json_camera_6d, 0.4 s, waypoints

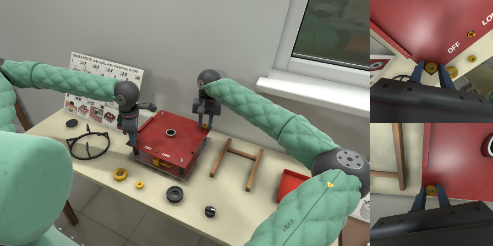R 85 10 993, -2 78 63, -99 -10 9, 27. L -199 64 920, -2 78 63, 10 63 -77, 37. Base. Camera 731, 2 -78 -63
{"right": {"position": [0.085, 0.010, 0.993], "rotation": [-0.130, 0.621, -0.773, -0.991, -0.096, 0.090], "gripper": 0.027}, "left": {"position": [-0.199, 0.064, 0.920], "rotation": [0.994, -0.052, 0.093, 0.105, 0.629, -0.770], "gripper": 0.037}, "base": [0.000, 0.000, 0.000]}

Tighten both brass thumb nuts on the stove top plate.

{"right": {"position": [0.085, 0.009, 0.993], "rotation": [-0.845, 0.323, -0.426, -0.534, -0.540, 0.651], "gripper": 0.018}, "left": {"position": [-0.199, 0.063, 0.920], "rotation": [0.558, -0.513, 0.652, 0.830, 0.362, -0.426], "gripper": 0.042}, "base": [0.000, 0.000, 0.001]}
